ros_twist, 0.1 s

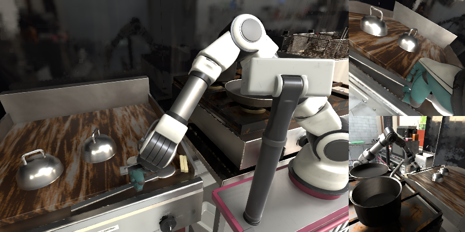R 457 496 10, -3 14 -99, 99 13 -1, 5, tips 18 32 107, 18 59 108, 6 45 63, -10 42 56. Camera -6 533 497, 83 -32 -46, -36 -93 -1

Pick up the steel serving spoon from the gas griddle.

twist: {linear: {x: -0.061, y: -0.013, z: 0.000}, angular: {x: 0.00, y: 0.06, z: 0.07}}
gripper: {position: 0.000}
thumb: {thumb_x: 0.000, thumb_y: 0.000, thumb_z: 0.000}
index: {index_x: 0.000, index_y: 0.000, index_z: 0.000}
middle: {middle_x: 0.000, middle_y: 0.000, middle_z: 0.000}
ring: {ring_x: 0.000, ring_y: 0.000, ring_z: 0.000}
